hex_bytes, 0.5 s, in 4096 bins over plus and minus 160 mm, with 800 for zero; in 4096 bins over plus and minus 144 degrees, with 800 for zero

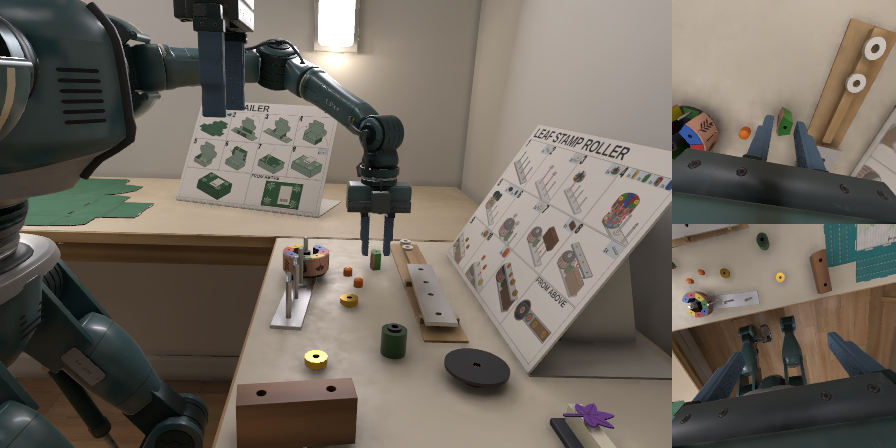R -114 23 518, 0 100 0, 4 0 -100, 110. L 83 289 839, 1 100 -1, 100 -1 3, 28. Base. Camera 328, 1 28 96, 100 -3 0

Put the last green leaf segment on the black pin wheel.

800800800800800800000800801806800800800D34800800800
